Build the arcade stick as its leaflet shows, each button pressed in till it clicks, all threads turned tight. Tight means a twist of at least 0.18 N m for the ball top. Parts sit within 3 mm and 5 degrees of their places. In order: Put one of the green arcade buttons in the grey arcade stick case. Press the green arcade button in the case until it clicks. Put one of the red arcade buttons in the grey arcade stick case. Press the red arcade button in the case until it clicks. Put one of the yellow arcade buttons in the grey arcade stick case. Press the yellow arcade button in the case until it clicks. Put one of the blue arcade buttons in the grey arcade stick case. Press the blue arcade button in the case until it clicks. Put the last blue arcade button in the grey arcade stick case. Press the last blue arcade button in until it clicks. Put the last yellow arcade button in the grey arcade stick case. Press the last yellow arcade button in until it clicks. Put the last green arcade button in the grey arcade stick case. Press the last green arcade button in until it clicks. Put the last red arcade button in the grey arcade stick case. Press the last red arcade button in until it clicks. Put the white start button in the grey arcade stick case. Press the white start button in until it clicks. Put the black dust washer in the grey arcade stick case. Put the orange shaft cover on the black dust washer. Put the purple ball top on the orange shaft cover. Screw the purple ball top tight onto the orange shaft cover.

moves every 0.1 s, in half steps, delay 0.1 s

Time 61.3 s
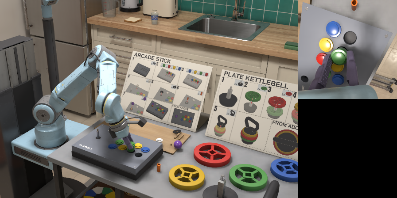C527 R483716567540592500501500400032e448655646

R498520499
hold
R500504500
hold
hold
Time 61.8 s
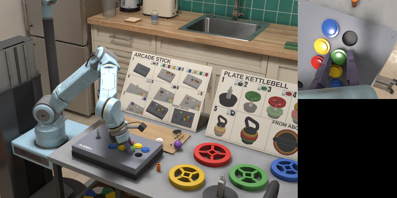C527 R483719567540592500501500400032e450656646

R498500499500500500510
R500498497500500500505
R500488497e490492497
R502478501
R503482510
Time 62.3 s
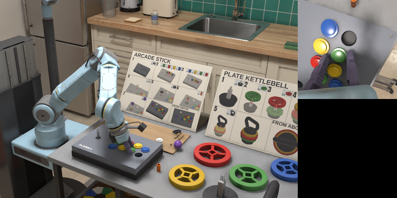C527 R483718567540592500501500400037e448655645

R505494516500500500471
R505502516
R503504510
R502510504
R502514501
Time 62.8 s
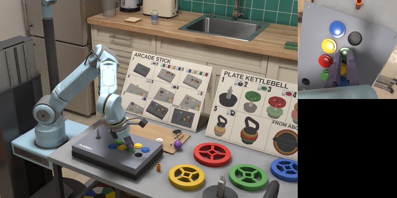C527 R484717570540592500501500400007e448655648

R500516500
R500522500
hold
hold
R495500516500500503506
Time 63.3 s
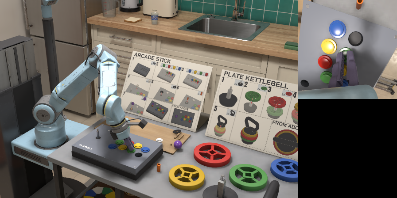C527 R484718570541591500501500400007e448655648

R489480537500498503524
R478464567502494501500
R468464589500492500534e446444572
R466476603500490500500e437444580
R466484605502490501500e436452579
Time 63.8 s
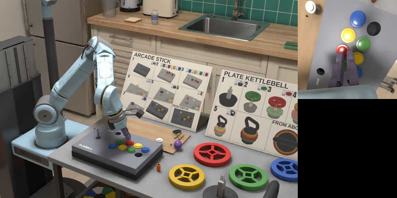C527 R479711586540592502505500400007e438644664

R468492599502492501500e435460574
R468496597502492501500e422460564
R470498591502492501500e425468558
R470500588500492500500e444484565
R471504589499492502500e473506583
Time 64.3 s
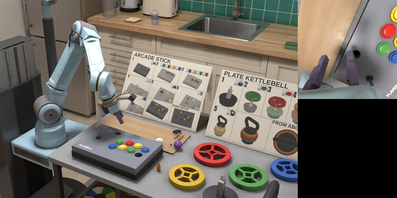C527 R470709612540592505513500401041e420635683

R469504595502492501500e490522601
R470504601502492501500e479524602
R469508602500492500500e458520596
R469512605500490500500e449524595
R469514608500490500500
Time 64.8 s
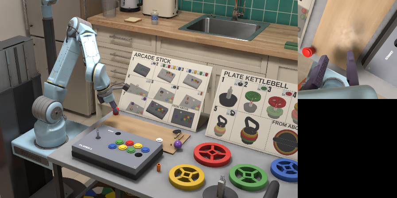C527 R462711639539592508521500402041e411641710

R471516602502492501500
R479520582502494501500
R489522560501494498500
R497514530
R498504509
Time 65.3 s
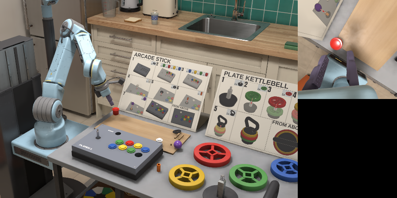C527 R456716661539591511527500404041e401648726

hold
hold
R510522503
R521546506
R524552508
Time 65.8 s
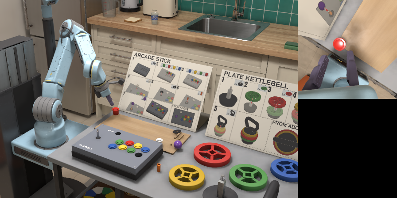C527 R457719662539591511527500404041e405650726

R517542508500500500497
R509524507
R502506504
hold
hold
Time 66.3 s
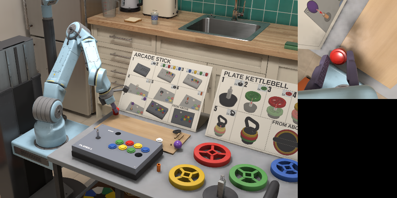C527 R460727664539591511527500404038e408652727

R500500500500500500486
hold
hold
hold
hold
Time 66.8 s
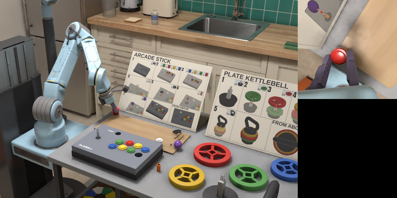C527 R460727664539591511527500404032e408652727

hold
R500480500
R502460494e484492498
R510456467500502500500
R520464435499504502500
R526472411500506500500
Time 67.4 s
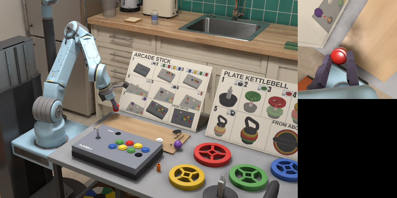C527 R462719659539592511526500404032e410648721

R527478407500508500500
R528482402500508500500
R528484402500508500500
R529486404500508500500
R528486405498506499500e552498424
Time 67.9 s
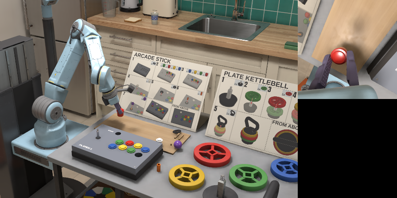C527 R470714632539592508519501402032e423641698

R529486401498506499500e553504425
R529488404500508500500e549508424
R529490401500508500500
R529490401498508499500
R529490401498508499500
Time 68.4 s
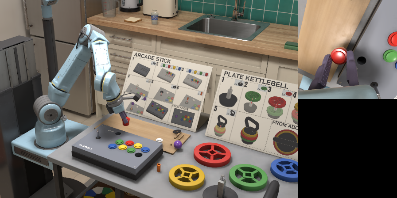C527 R477710605539592506513501401032e436644676

R529492404500508500500
R531494402500508500500
R529494401498508499500
R529496401498508499500
R531500402498508499500
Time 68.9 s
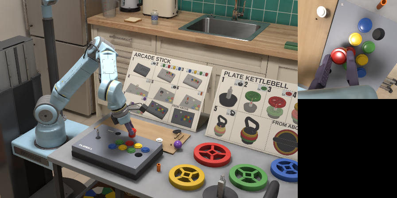C527 R485708578539592503506500400032e448653653

R528508412498506499500
R523514429498506499500
R514518455
R508518486
hold
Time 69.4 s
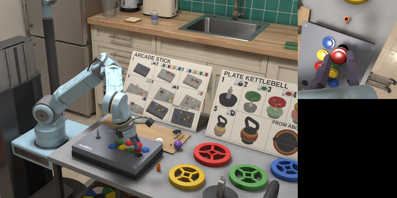C527 R491711560540592500501500400032e452662639

R500504503
hold
hold
R499506502
R498514503
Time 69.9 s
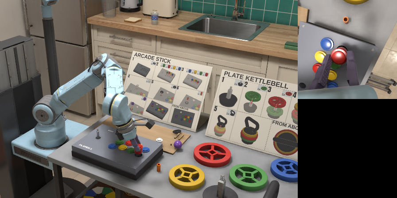C527 R491712560540592500501500400032e453662640

R499524502
R500528500e504504498
R500526500
R497520500
R500512500
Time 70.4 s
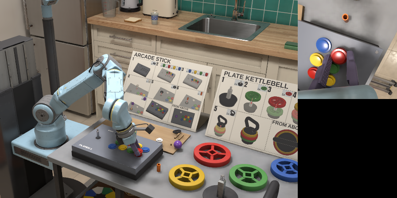C527 R490718560540592500500500400033e454663640

hold
hold
hold
R498500499500500500510
R498498499500500500505
R498488499
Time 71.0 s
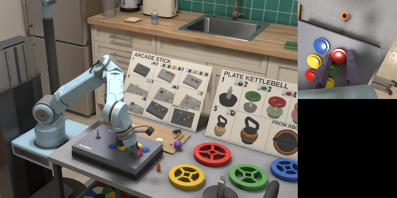C527 R490719560540592500501500400035e454664640

R502478501
R504484508
R506494515500500500471
R506500515
R504502511
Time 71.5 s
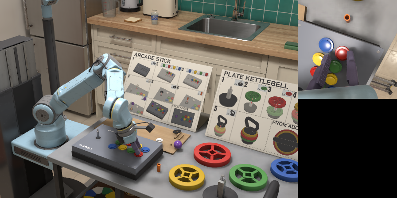C527 R491716562540592500501500400025e454662642

R504510505
R502516501
R500518500
R500520500
R500522500
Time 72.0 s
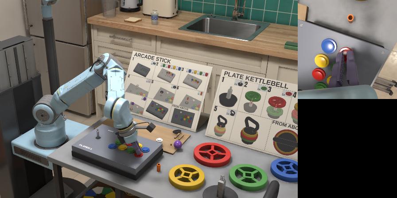C527 R492718563541591500501500400007e454663643

hold
hold
Re496498495
Re486488492
Re481482488
